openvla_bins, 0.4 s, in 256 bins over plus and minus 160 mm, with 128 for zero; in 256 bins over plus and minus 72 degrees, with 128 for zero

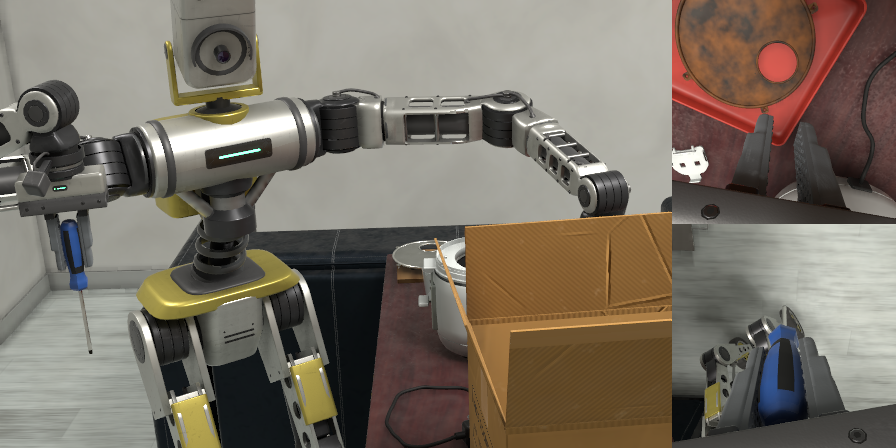R -353 46 1310, 7 94 33, -98 12 -14, 24. L 417 149 1528, 7 94 33, -100 6 6, 18. Base. Camera 817, -7 -94 -33

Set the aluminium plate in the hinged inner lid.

128 128 128 128 128 128 0 111 102 145 132 183 148 42 128 128 128
